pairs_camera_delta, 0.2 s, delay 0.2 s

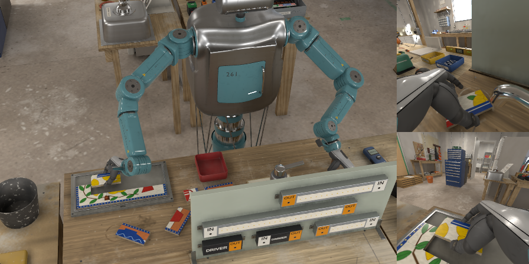R -349 174 1818, -57 68 46, -19 -66 73, 31, tips 15 16 124, 14 80 125, 6 45 63. L 522 203 1793, -24 96 14, -91 -27 32, 50, tips 15 -2 125, 15 -91 125, 6 -44 74. Base. Camera 1381, -1 -75 -67

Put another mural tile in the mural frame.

R: position x=-1 y=+3 z=-1 rotation rx=-0.7 ry=-0.9 rz=+0.3 grip=-16 thumb thumb_x=+3 thumb_y=+22 thumb_z=-4 index index_x=+2 index_y=-22 index_z=-4 middle middle_x=+0 middle_y=+0 middle_z=+0 | L: grip=-1 thumb thumb_x=+0 thumb_y=+0 thumb_z=+0 index index_x=+0 index_y=+0 index_z=+0 middle middle_x=+0 middle_y=+0 middle_z=+0 | base forward=+0 left=+0 turn_left=+0.0
